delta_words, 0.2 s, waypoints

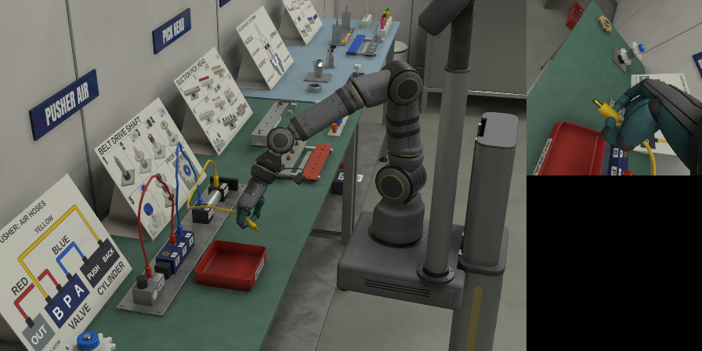R -51 870 1497, -12 98 13, -63 3 -77, 2, tips 15 28 89, 15 48 91, 6 38 53. Camera 1058, -1 44 90, 100 2 0

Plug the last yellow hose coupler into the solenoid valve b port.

R left 30 up 11 away 14 tipaway 6 ccw 6 tipleft 9 close 2t503522486i505480484m500500500
